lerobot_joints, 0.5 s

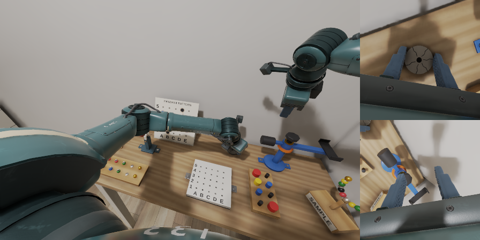R joints 110 11 -102 75 82 -79 153, 604 -34 264, 49 -8 -87, 87 5 49, 50. L joints 66 26 -84 86 -134 63 50, 577 70 17, 48 -14 -87, -29 -96 0, 47. Torso joints 375. Base. Head 33 39. Camera 101 47 514, 65 42 -63, 55 -84 0
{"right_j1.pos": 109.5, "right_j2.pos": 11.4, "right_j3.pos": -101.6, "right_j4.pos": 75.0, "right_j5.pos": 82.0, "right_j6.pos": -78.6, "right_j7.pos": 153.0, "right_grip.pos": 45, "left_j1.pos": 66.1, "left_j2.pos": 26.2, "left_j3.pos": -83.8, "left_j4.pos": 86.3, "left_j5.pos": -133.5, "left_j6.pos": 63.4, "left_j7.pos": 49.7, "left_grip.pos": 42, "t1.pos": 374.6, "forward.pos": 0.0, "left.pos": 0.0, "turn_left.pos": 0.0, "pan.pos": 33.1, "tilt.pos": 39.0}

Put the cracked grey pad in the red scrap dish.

{"right_j1.pos": 109.5, "right_j2.pos": 11.4, "right_j3.pos": -101.6, "right_j4.pos": 75.0, "right_j5.pos": 82.0, "right_j6.pos": -78.6, "right_j7.pos": 153.0, "right_grip.pos": 45, "left_j1.pos": 68.6, "left_j2.pos": 28.7, "left_j3.pos": -82.2, "left_j4.pos": 90.5, "left_j5.pos": -131.2, "left_j6.pos": 67.4, "left_j7.pos": 49.9, "left_grip.pos": 34, "t1.pos": 374.7, "forward.pos": -0.1, "left.pos": 0.0, "turn_left.pos": 0.0, "pan.pos": 33.0, "tilt.pos": 39.0}
